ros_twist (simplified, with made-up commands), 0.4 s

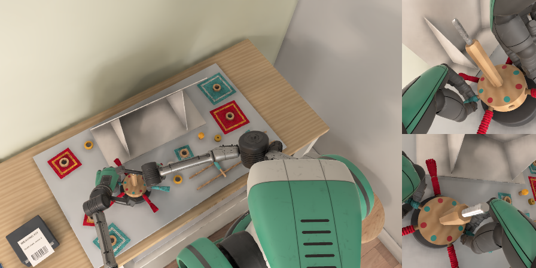R 439 125 861, -20 20 -96, 72 -63 -28, 10, tips 15 35 125, 18 59 126, 5 59 126, -11 43 56, -22 42 51. L 513 214 860, 13 -19 -97, -78 58 -22, 7, tips 14 -33 124, 18 -54 125, 5 -55 125, -10 -43 56, -22 -41 51. Base. Camera -45 374 2261, 35 -33 -88, -57 -82 8

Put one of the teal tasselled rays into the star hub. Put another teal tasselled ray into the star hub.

right_twist: {linear: {x: 0.000, y: 0.000, z: 0.000}, angular: {x: 0.00, y: 0.00, z: 0.00}}
right_gripper: {position: 0.021}
right_thumb: {thumb_x: 0.000, thumb_y: -0.022, thumb_z: 0.001}
right_index: {index_x: 0.004, index_y: 0.018, index_z: 0.000}
right_middle: {middle_x: 0.002, middle_y: 0.019, middle_z: 0.001}
right_ring: {ring_x: 0.003, ring_y: -0.008, ring_z: 0.009}
right_little: {little_x: -0.002, little_y: 0.000, little_z: 0.008}
left_twist: {linear: {x: 0.000, y: 0.000, z: 0.000}, angular: {x: 0.00, y: 0.00, z: 0.00}}
left_gripper: {position: 0.000}
left_thumb: {thumb_x: -0.004, thumb_y: 0.000, thumb_z: 0.000}
left_index: {index_x: 0.000, index_y: 0.000, index_z: 0.000}
left_middle: {middle_x: 0.000, middle_y: 0.000, middle_z: 0.000}
left_ring: {ring_x: 0.000, ring_y: 0.000, ring_z: 0.000}
left_little: {little_x: 0.000, little_y: 0.000, little_z: 0.000}
cmd_vel: {linear: {x: 0.000, y: 0.000}, angular: {z: 0.000}}
